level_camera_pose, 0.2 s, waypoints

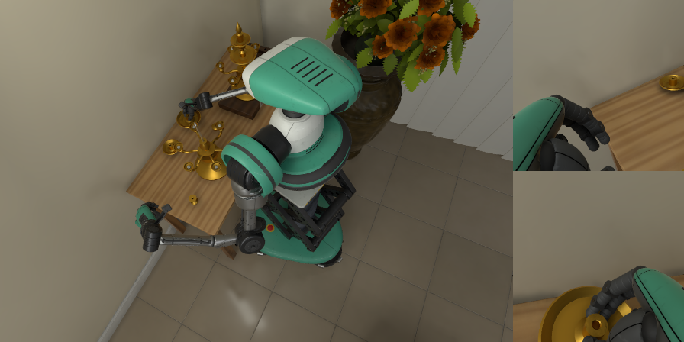R -453 1244 938, -38 91 -19, -46 0 89, 17, tips 14 30 124, 24 61 125, 7 63 125, -9 40 58, -21 40 52. L -475 1106 396, 10 90 42, 83 15 -54, 24, tips 14 -27 124, 24 -66 125, 7 -66 125, -10 -40 66, -22 -40 60. Base. Camera 2022, -8 89 44, 100 9 0
R387811484462591481454500589017t500500500i500500500m500500500r500500500l500500500 L381776349510590542583515446024t500500500i500500500m500500500r500500500l500500500 B500500500

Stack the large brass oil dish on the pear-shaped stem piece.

R387809484462591481454500589002t504529489i498485495m499486494r500501499 Li500499500
